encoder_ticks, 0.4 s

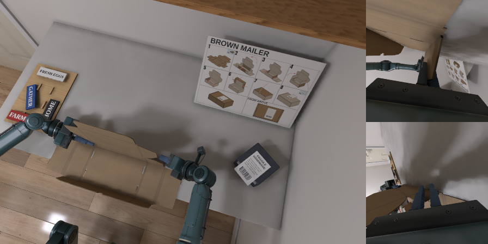R joints 82 42 -89 47 141 -73 -4, 622 -247 842, 15 78 -61, 4 -62 -79, 14. L joints 63 31 -62 68 130 -59 107, 580 39 859, 6 -94 -33, 100 7 -2, 3. Torso joints 261. Base. Camera 452 -385 1792, 33 12 -93, 36 -93 0
2984,2521,1040,2586,3654,1218,2002,14,2769,2399,1340,2818,3524,1375,3262,3,261,0,0,2048

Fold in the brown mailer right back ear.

2988,2695,1025,2929,3569,1395,2127,14,2768,2399,1340,2818,3523,1375,3259,0,261,0,0,2048
